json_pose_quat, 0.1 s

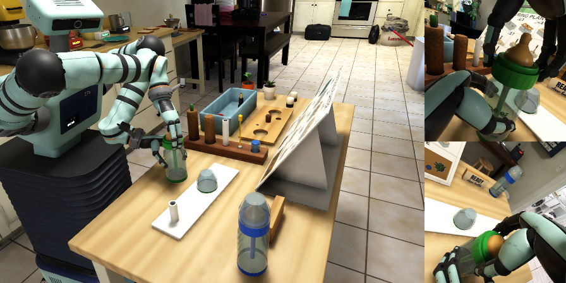R 543 -102 931, 0 0 -100, 63 -77 0, 56, tips 12 5 105, 18 72 105, 3 73 105. L 535 -103 862, 73 -45 -51, -52 -85 0, 53, tips 13 -8 104, 17 -73 105, 3 -74 105. Base. Camera 875 -727 1331, -29 81 -51, 95 31 -4
{"right": {"position": [0.543, -0.102, 0.931], "rotation": [0.002, 0.942, 0.336, -0.001], "gripper": 0.056, "thumb": [0.012, 0.005, 0.105], "index": [0.018, 0.072, 0.105], "middle": [0.003, 0.073, 0.105]}, "left": {"position": [0.535, -0.103, 0.862], "rotation": [0.135, 0.835, -0.236, 0.478], "gripper": 0.053, "thumb": [0.013, -0.008, 0.104], "index": [0.017, -0.073, 0.105], "middle": [0.003, -0.074, 0.105]}, "base": [0.000, 0.000, 0.000]}

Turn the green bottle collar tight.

{"right": {"position": [0.542, -0.101, 0.932], "rotation": [0.000, 0.896, 0.444, -0.004], "gripper": 0.062, "thumb": [0.013, 0.001, 0.105], "index": [0.018, 0.077, 0.105], "middle": [0.003, 0.077, 0.105]}, "left": {"position": [0.536, -0.103, 0.862], "gripper": 0.038, "thumb": [0.016, -0.055, 0.087], "index": [0.017, -0.041, 0.099], "middle": [0.003, -0.056, 0.102]}}
